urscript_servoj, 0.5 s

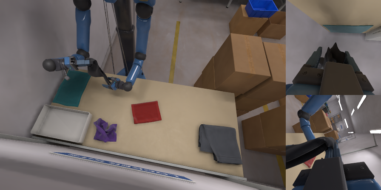R joints 8 32 101 105 -113 -123, 485 -71 489, -33 94 -9, 18 15 97, 6. L joints -7 9 88 70 -99 89, 440 -37 181, -23 -90 -36, 96 -28 9, 73. Torso joints 745. Base. Camera 955 367 1186, -41 -7 -91, -18 98 0
servoj([0.1363, 0.5579, 1.7544, 1.8380, -1.9741, -2.1433]) # right
rq_move(240) # right
servoj([-0.1248, 0.1604, 1.5406, 1.2150, -1.7322, 1.5475]) # left
rq_move(57) # left
set_torso([0.745])
set_base([0.000, 0.000, 0.0000])

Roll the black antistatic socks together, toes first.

servoj([0.1365, 0.5575, 1.7543, 1.8388, -1.9734, -2.1443]) # right
rq_move(245) # right
servoj([-0.1249, 0.1616, 1.5404, 1.2152, -1.7327, 1.5490]) # left
rq_move(99) # left
set_base([0.000, 0.000, -0.0002])
